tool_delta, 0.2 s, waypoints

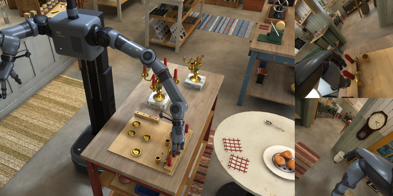R -666 781 1030, 0 100 0, -35 0 -94, 96, tips 17 -13 122, 29 106 123, 6 107 125, -18 107 121. L 146 1113 933, -1 100 0, -5 0 100, 38, tips 17 -19 123, 26 -74 125, 6 -74 125, -13 -40 67. Base. Camera 1205, 0 63 78, 100 0 0

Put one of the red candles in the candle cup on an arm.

R500500500t500500500 L499500511500500500499t500500500i500500500r500500499 B500500500
